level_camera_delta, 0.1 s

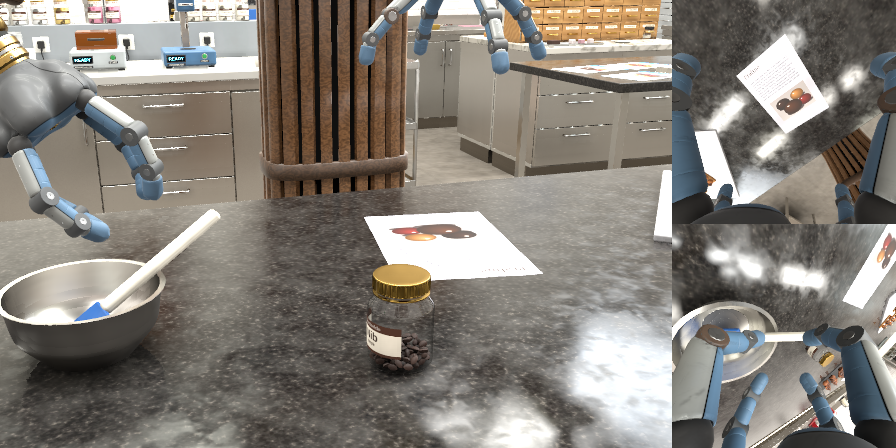R -245 233 768, 58 82 -1, 77 -55 -33, 79, tips 0 -50 179, 49 0 179, 0 49 179, -50 0 179. L 175 111 1072, 0 100 0, -96 0 -27, 195, tips 0 137 159, 137 0 162, 0 -137 162, -137 0 162. Camera 1291, 0 32 95, 100 1 0

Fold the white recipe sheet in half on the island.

R501495499500500500501t500500500i500500500m500500500r500500500 L498503500500502500500t500500500i500500500m500500500r500500500
